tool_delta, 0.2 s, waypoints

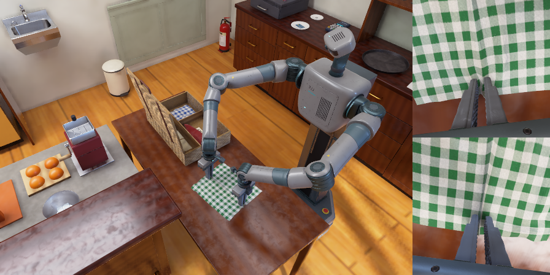R -1 1390 1056, 0 100 0, -71 0 -71, 11. L 170 1390 879, 0 100 0, 71 0 70, 11. Base. Camera 1403, -1 71 70, 100 1 0

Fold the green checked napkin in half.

R500500503500500500500 L499500503500500500499 B500500500
